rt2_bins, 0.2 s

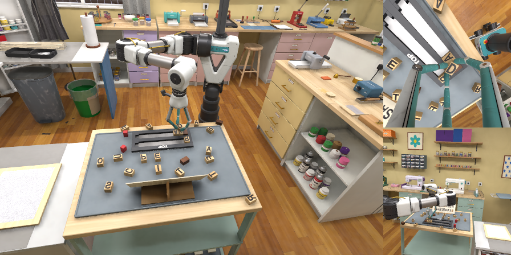R 541 -172 74, -10 -3 -99, -59 81 3, 24, tips 0 -4 199, 24 13 199, -21 11 199. Base. Camera 1327 -64 721, -78 -4 -63, -10 99 6

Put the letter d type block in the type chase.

0 128 105 124 127 130 85 242 128 128 128 128 128 128 129 128 128 128 128 128
